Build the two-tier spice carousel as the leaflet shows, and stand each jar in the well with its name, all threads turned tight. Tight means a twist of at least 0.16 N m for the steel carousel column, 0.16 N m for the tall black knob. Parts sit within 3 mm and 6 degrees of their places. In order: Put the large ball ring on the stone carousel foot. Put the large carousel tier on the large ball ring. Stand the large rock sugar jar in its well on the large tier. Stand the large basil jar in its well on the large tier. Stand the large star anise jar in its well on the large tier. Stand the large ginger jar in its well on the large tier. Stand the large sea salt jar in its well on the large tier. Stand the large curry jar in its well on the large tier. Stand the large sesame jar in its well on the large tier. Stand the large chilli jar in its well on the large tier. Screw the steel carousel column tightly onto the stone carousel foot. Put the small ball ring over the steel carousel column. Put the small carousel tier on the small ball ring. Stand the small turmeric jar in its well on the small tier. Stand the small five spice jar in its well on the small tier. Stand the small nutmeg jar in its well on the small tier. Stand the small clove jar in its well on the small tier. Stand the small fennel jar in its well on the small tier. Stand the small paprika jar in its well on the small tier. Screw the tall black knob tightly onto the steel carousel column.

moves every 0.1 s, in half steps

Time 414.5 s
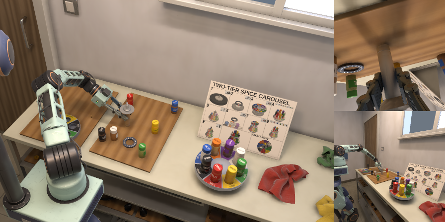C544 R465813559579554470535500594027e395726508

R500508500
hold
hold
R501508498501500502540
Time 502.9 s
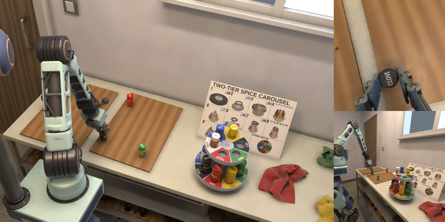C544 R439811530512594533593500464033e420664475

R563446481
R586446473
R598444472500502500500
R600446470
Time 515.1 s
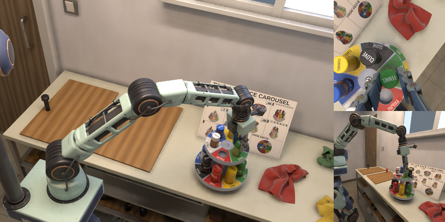C544 R589765477519597513555500416033e493678441

R500516500
hold
hold
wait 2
R498502501
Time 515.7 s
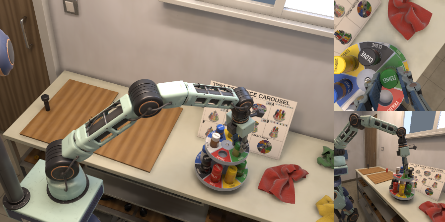C544 R589766477519597513555500416033e494679440

hold
hold
R501502502
hold
R501502502500500500513
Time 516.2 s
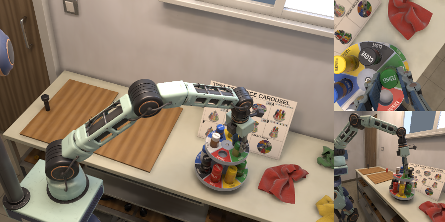C544 R589766477519597513555500416033e494679440

R500502500
hold
hold
R500494500
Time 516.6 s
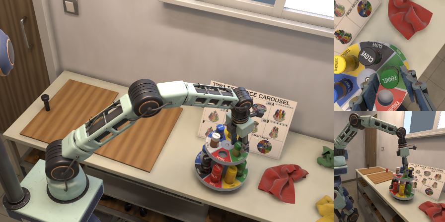C544 R588767477519597513555500416046e494679440

R500474500
R499446502
R492416508
R480402520500498500507
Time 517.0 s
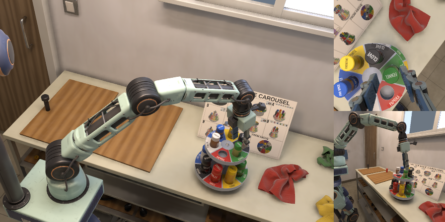C544 R588756478519597513555500416046e492676440

R456430545498494501500
R433476567496490501500
R420512581497486503500
R420530579499486502500
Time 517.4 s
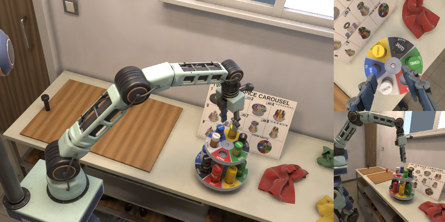C544 R577747489518597513560499420053e483669445

R422540579499488502500
R419542584499488502500
R420542581499488502500
R420542579499488502500
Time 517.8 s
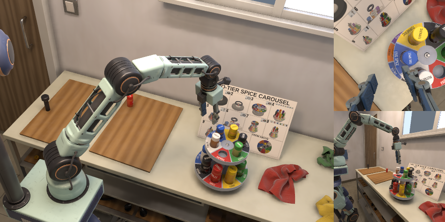C544 R557757508515598513568499427053e476666450

R420542581499488502500
R418540582499488502500
R420540581499488502500
R422540579499488502500e490510532
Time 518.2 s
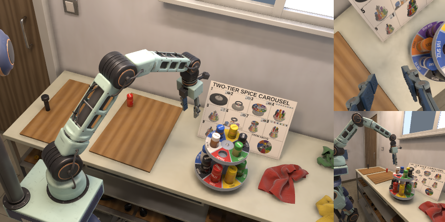C544 R539766526513598513574499433053e471667458

R420542581499488502500
R422542579499488502500
R420540581501488502500
R422540579500488500500
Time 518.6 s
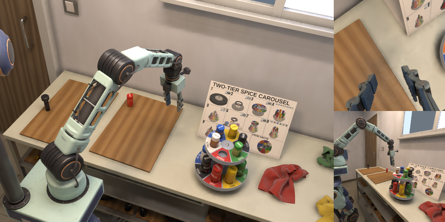C544 R521775544510599513580499440053e469670468

R420540579498488501500
R420542581499488502500
R422542581501488502500
R420540581501488502500
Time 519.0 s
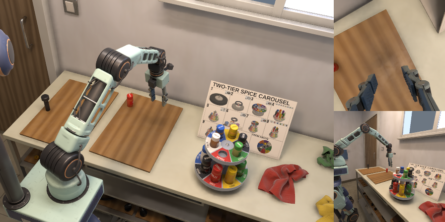C544 R503784561508599512585499448053e465678480

R420540579501488502500
R422540579499488502500
R422540579498486501500
R422540579500488500500
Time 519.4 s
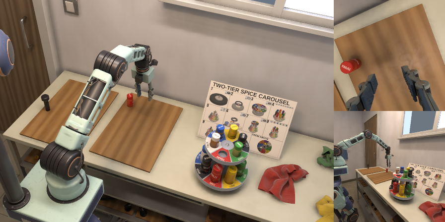C544 R485793579506599511590499456053e460689493

R422540579501488502500
R427538575501488502500
R441532559501492502500
R457522540502494499500
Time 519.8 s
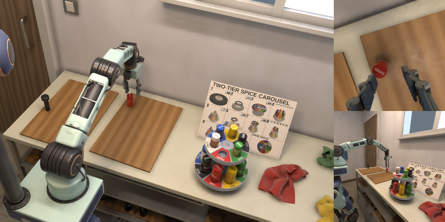C544 R471800593504599510593500463053e453705504

R478510520502496499500
hold
hold
hold
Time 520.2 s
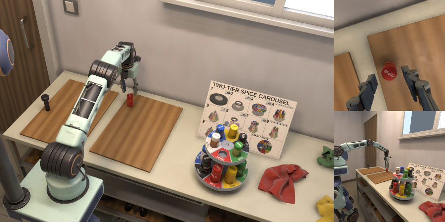C544 R467802597504599511594500465053e451708506

hold
hold
R501520504
R500538506
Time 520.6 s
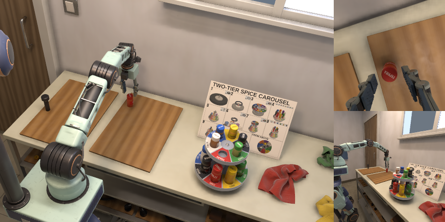C544 R467805597504599511594500465053e451709506

R499548504
R498540501
R500522500
R500506500
